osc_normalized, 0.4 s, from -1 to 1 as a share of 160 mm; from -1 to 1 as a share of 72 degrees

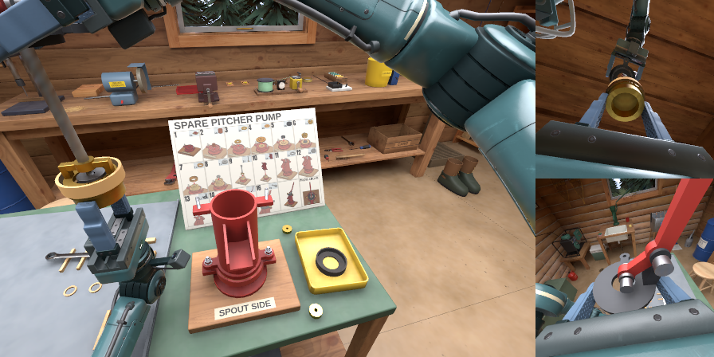R 411 157 485, -9 91 -41, 99 11 4, 91. L 418 155 301, 0 0 100, 100 -2 0, 58. Base. Head -11 34. Camera 117 -17 508, 81 -16 -57, -20 -98 0

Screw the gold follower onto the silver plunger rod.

[0.000, 0.000, 0.000, 0.000, 0.000, 0.000, -0.48, -0.001, 0.001, -0.005, -0.003, -0.002, 0.002, -0.32, 0.000, 0.000, 0.000, 0.000, 0.000]
